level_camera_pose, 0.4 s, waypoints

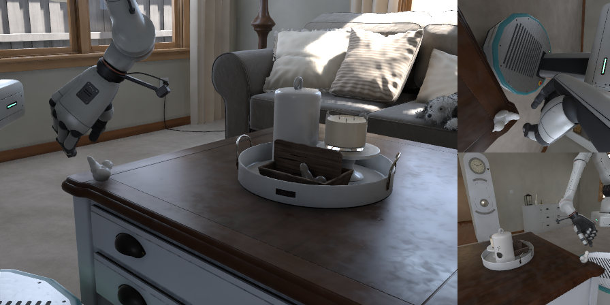R -335 300 1100, -30 71 64, -59 39 -70, 24, tips 21 34 176, 22 98 178, 9 62 106, -14 57 94, -30 55 85. Camera 407, 0 28 96, 100 -1 0
R416575525470571564441539430024t500500500i500500500m500500500r500500500l500500500

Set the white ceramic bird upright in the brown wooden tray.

R419586531470571564441539429024l500500499
